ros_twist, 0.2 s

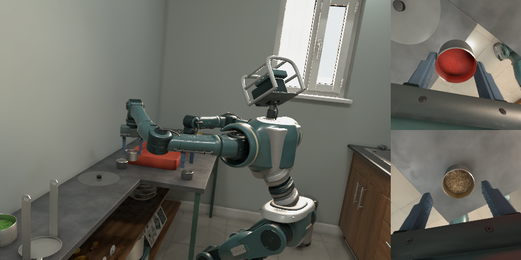R 365 143 83, 0 -1 -100, 21 -98 1, 78. L 480 396 148, -1 0 -100, -62 -79 0, 59. Base. Camera -579 1255 545, 62 -76 -20, -76 -65 10

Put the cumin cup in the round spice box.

right_twist: {linear: {x: -0.009, y: -0.012, z: -0.075}, angular: {x: 0.00, y: 0.00, z: 0.00}}
right_gripper: {position: 0.078}
left_twist: {linear: {x: 0.000, y: 0.000, z: 0.000}, angular: {x: 0.00, y: 0.00, z: 0.00}}
left_gripper: {position: 0.051}
cmd_vel: {linear: {x: 0.000, y: 0.000}, angular: {z: 0.00}}
